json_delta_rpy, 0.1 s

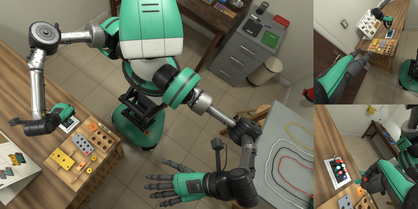R 452 -132 1032, 0 1 -100, -82 -58 -1, 5, tips 15 33 124, 16 61 125, 7 45 62, -10 43 56, -22 42 51. L 342 388 1222, -17 -9 -98, -79 61 8, 49, tips 69 -87 87, 34 -146 93, 6 -157 98, -23 -147 95, -49 -123 82. Base. Camera 439 268 1798, -39 -15 -91, -62 77 14

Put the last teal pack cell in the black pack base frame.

{"right": {"position": {"x": 6.0, "y": -22.1, "z": -0.4}, "rotation": {"roll": 0.0, "pitch": 0.0, "yaw": 2.3}, "grip": 0.00}}
